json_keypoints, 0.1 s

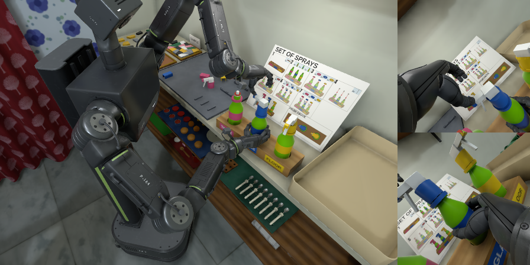R 517 114 925, 19 98 0, 98 -19 0, 51, tips 12 11 104, 17 75 107, 4 74 105, -10 74 102, -23 74 92. L 508 148 1079, 29 21 -93, -76 -54 -36, 46, tips 11 -10 105, 20 -68 106, 5 -68 105, -9 -34 55, -18 -33 50. Base. Camera 449 -578 1569, -17 68 -71, 98 20 -4
{"right": {"points": [493.5, -3.4, 924.8, 481.9, 121.2, 924.6, 551.6, 107.5, 924.6], "thumb": [11.9, 11.2, 104.4], "index": [17.3, 75.3, 107.1], "middle": [3.8, 74.3, 105.3], "ring": [-10.1, 74.2, 102.4], "little": [-23.4, 74.3, 92.0]}, "left": {"points": [473.5, 122.7, 1191.5, 483.2, 129.8, 1067.7, 533.1, 165.3, 1091.0], "thumb": [11.2, -9.5, 104.7], "index": [19.8, -67.7, 105.6], "middle": [5.2, -67.7, 105.2], "ring": [-8.5, -34.1, 55.1], "little": [-18.0, -33.0, 50.0]}, "base": [0.0, 0.0, 0.000]}

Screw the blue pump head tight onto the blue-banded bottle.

{"right": {"points": [493.8, -3.0, 924.4, 489.5, 120.2, 924.5, 544.3, 109.4, 924.5], "thumb": [12.8, 43.0, 95.4], "index": [17.1, 66.6, 108.2], "middle": [4.2, 58.7, 102.4], "ring": [-9.5, 67.7, 102.3], "little": [-23.4, 74.0, 92.4]}, "left": {"points": [497.1, 120.8, 1195.0, 489.5, 115.3, 1071.1, 540.9, 151.8, 1082.9], "thumb": [11.9, -11.5, 104.7], "index": [19.8, -67.9, 105.6], "ring": [-8.6, -34.2, 54.2], "little": [-17.7, -33.1, 50.1]}, "base": [-0.1, 0.0, 0.000]}
